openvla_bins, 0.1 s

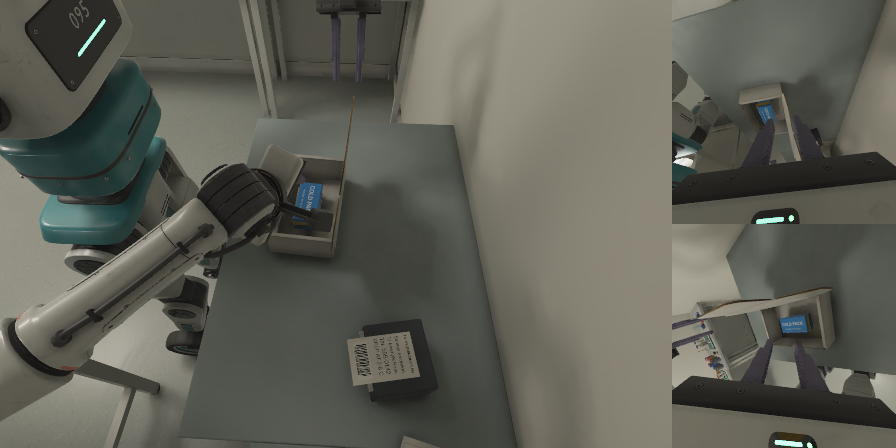R -80 -58 609, 9 -13 99, -46 87 16, 40. L 25 -320 745, -2 91 41, 99 7 -12, 36. Base. Camera 703, 0 -54 -84

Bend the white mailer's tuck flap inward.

130 130 121 146 122 155 81 128 128 128 128 128 128 72 128 128 128
